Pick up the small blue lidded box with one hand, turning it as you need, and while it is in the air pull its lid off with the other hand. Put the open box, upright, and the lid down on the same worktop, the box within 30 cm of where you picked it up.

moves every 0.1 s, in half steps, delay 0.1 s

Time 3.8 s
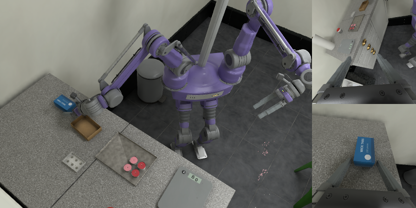C551 R399788469436563544557500582080e507696494 L621737433427565478511543590080e629677542

hold
hold
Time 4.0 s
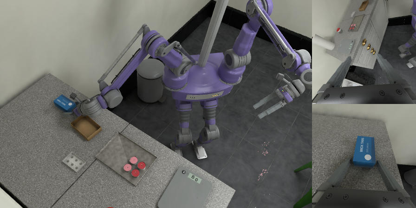C551 R398789470436563544557500582080e506696493 L621737433427565478511543590080e629677542

R500500500500500500476
hold
hold
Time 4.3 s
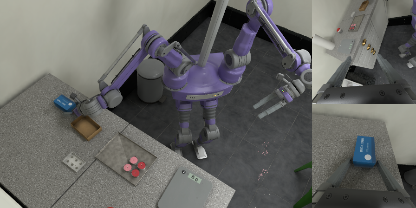C551 R398789470436563544557500582080e506697493 L621737433427565478511543590080e629677542

hold
hold
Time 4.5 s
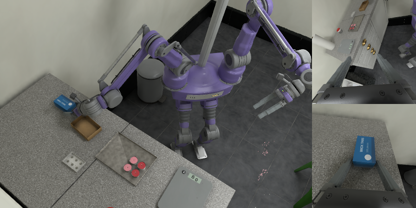C551 R398789470436563544557500582066e506697493 L621737433427565478511543590080e629677542

R500500500500500500494
hold
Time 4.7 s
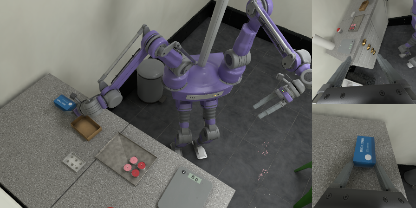C551 R398789470436563544557500582059e506697493 L621737433427565478511543590080e629677542

hold
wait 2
R500482500 L493500499
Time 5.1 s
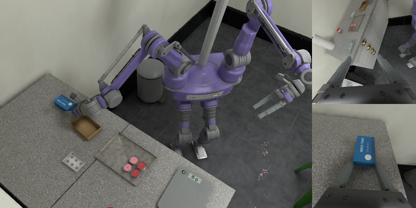C551 R398789470436563544557500582058e506697493 L621737433427565478511543590080e629677542

R500462500500502500500 L486502499502502501500
R503444500497508500500 L480502500504504501500
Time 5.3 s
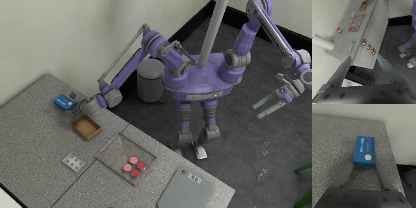C551 R398787470436563544557500582058e507696494 L620737433427565478511543590080e629677542

R505438496494516501500 L476504499504504501500
R511444493492526501500 L467502497504504501500
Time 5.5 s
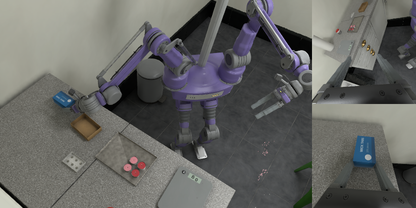C551 R399780470438564546560501580058e509694495 L617737433427565480512541590080e629678541

R513456493490532503500 L462502496503506502500
R519464492489536501500 L456502494505506504500
